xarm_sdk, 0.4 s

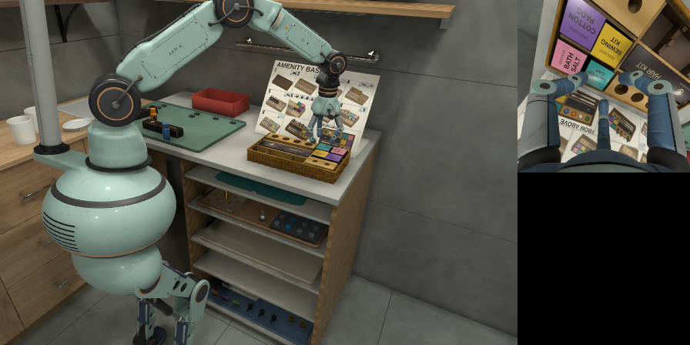R 448 -406 916, 1 1 -100, -1 100 1, 51, tips 0 -34 146, 29 17 146, -29 16 146. Base. Camera -613 -718 1390, 77 40 -50, 47 -88 2
arm.set_servo_cartesian([447.5, -406.0, 915.8, 179.6, 0.4, -179.3])
arm.set_gripper_position(307)
arm.move_thumb(0.0, -34.5, 146.1)
arm.move_index(28.7, 16.6, 146.1)
arm.move_middle(-28.9, 16.4, 145.8)
base.move(0.0, 0.0, 0.0)

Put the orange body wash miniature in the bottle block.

arm.set_servo_cartesian([440.3, -304.8, 927.1, 179.8, 0.5, -168.2])
arm.set_gripper_position(249)
arm.move_thumb(0.0, -29.2, 146.1)
arm.move_index(24.3, 14.3, 146.4)
arm.move_middle(-25.5, 14.3, 146.1)
